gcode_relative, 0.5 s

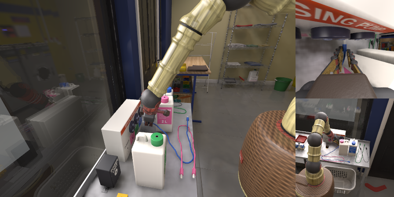R 668 -23 66, 29 -49 -82, 17 -82 55, 14. Camera 383 574 539, 39 -81 -44, -91 -41 -5

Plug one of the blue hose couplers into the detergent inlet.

G91 G1 X10.8 Y2.7 Z0.2 A0.0 B0.0 C0.0 S0.0
